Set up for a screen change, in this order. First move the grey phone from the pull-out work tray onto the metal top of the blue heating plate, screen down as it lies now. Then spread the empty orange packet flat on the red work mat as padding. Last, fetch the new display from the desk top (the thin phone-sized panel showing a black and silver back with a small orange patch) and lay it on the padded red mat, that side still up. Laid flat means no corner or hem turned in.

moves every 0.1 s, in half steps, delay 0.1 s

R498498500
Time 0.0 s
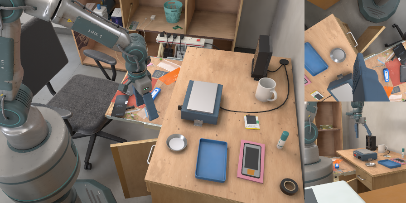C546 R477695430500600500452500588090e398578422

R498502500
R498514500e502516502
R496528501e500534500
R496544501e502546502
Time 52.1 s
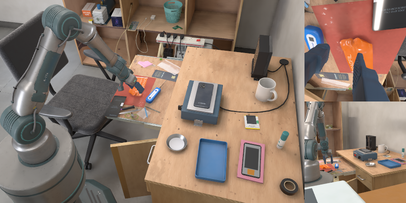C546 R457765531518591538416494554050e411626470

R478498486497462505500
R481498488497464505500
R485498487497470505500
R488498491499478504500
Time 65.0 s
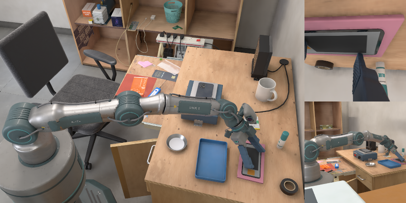C546 R598755410562571467558488581084e464694426

R493506504502486498500
R490508509502472500500
R484508512502466500500
R484508512502466500500
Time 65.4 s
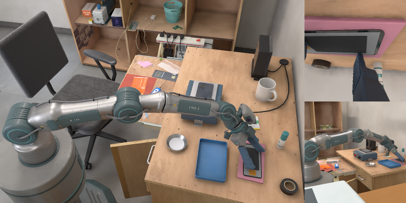C546 R598755411566571474548488587084e463682424

R482508512504466501500
R484508510504468501500
R487506507502480500500
R493506504502492500500
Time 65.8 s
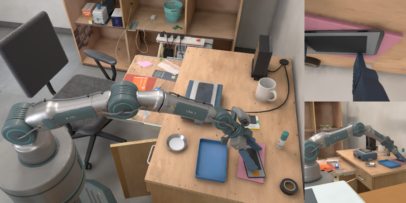C546 R596755413570571489527488595084e462674420

hold
hold
R489508507502486502500
R483508508502472502500
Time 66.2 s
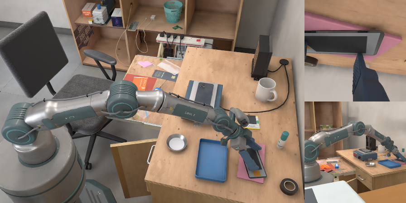C546 R596755414570571490525488596084e461674419

R481508506502466502500
R481508508502466502500
R483508508502466502500
R481508508502464502500
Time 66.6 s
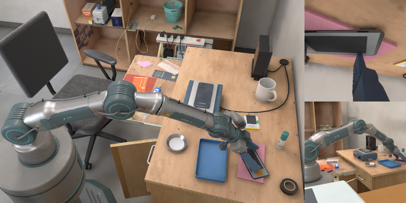C546 R593755415570571506503488599084e460670414

R481506506502464502500
R481506506502466502500
R481506506502466502500
R481506504502466502500
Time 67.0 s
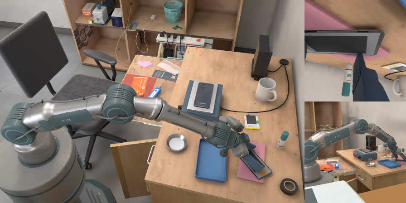C546 R590755415567571522480488597084e460671409

R480506503502464502500
R480506503502464502500
R480506503502466502500
R480506503502468502500
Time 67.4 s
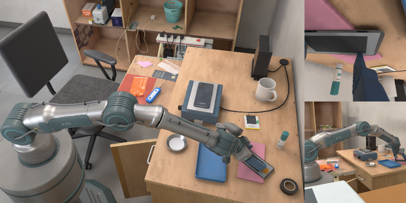C546 R587755415559571538457488590084e461676404

R486506501502478502500
hold
R493506504
hold
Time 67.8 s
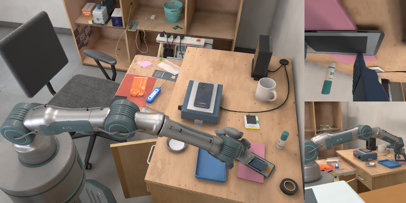C546 R586755415554571545447488584084e462680402

hold
R493500504
R493492504
R493482504503506503500
R495472505503512503500
R495472505501522504500
